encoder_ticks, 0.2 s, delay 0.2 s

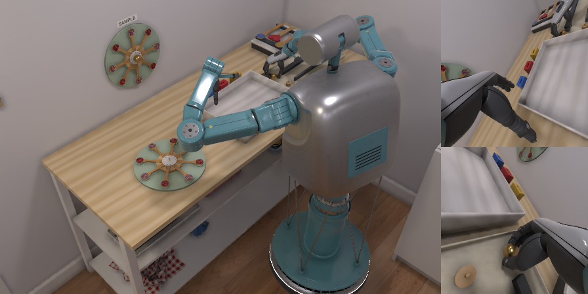R joints 109 33 -112 86 95 -34 2, 615 -109 821, 0 -1 -100, 64 77 0, 29, tips 15 24 125, 24 68 126, 6 68 126. L joints 64 78 -29 132 78 -82 35, 457 305 972, 0 0 -100, -97 26 0, 96, tips 15 12 123, 21 -106 124, 4 -106 125. Torso joints 192. Base. Camera -916 1002 2120, 64 -34 -68, -48 -87 -2
3290,2428,769,3029,3127,1658,2066,29,15,24,125,24,68,126,6,68,126,2778,2930,1722,3553,2936,1119,2444,96,15,12,123,21,-106,124,4,-106,125,192,0,0,2048

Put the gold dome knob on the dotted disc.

3293,2430,773,3030,3131,1653,2063,12,16,45,118,23,58,122,6,59,122,2778,2930,1722,3554,2936,1119,2444,96,15,12,123,21,-106,124,4,-106,125,192,0,0,2048
